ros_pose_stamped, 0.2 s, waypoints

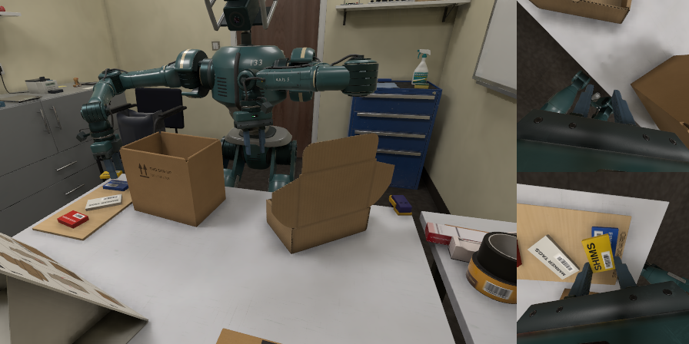R 389 -370 68, -2 8 -100, -95 -30 0, 39. L 308 105 159, 13 8 -99, 55 -84 0, 34. Base. Camera 1103 340 478, -87 -25 -43, -26 96 -2
right_pose: {position: {x: 0.3893, y: -0.3702, z: 0.0678}, orientation: {x: -0.806, y: 0.591, z: 0.033, w: 0.027}}
right_gripper: {position: 0.0395}
left_pose: {position: {x: 0.3079, y: 0.1047, z: 0.1585}, orientation: {x: -0.955, y: -0.286, z: -0.074, w: 0.022}}
left_gripper: {position: 0.0344}
base: {forward: 0.0000, left: 0.0000, turn_left: 0.000}

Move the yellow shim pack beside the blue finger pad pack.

right_pose: {position: {x: 0.3891, y: -0.3702, z: 0.0678}, orientation: {x: -0.757, y: 0.652, z: 0.031, w: 0.030}}
right_gripper: {position: 0.0358}
base: {forward: 0.0000, left: 0.0002, turn_left: 0.000}
